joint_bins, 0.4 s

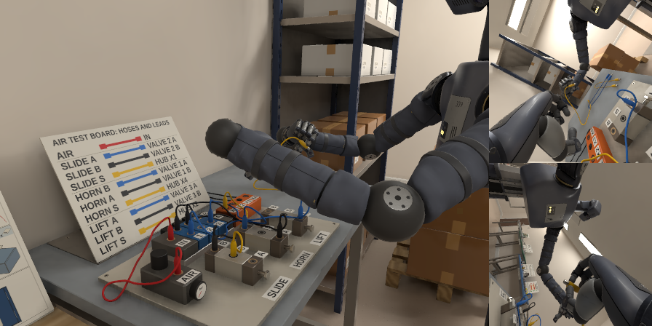R joints 37 37 -29 81 149 -92 -119, 471 -134 1024, 4 96 -29, -65 24 72, 0, tips 18 36 105, 19 56 108, 7 45 63, -10 43 56, -22 42 51. L joints 58 31 -38 70 120 -89 -94, 572 108 1017, 13 -61 -78, 48 73 -48, 13, tips 18 -27 106, 17 -67 108, 6 -43 74, -10 -40 66, -21 -39 60. Torso joints 676. Base. Camera 448 938 1251, 18 -95 -25, -98 -19 0

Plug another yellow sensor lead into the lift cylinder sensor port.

127 99 126 131 138 120 105 1 128 127 129 128 128 127 128 128 128 128 128 128 128 128 128 130 105 130 114 150 95 108 35 128 128 128 128 128 128 128 128 128 128 128 128 128 128 128 128 128 128 128
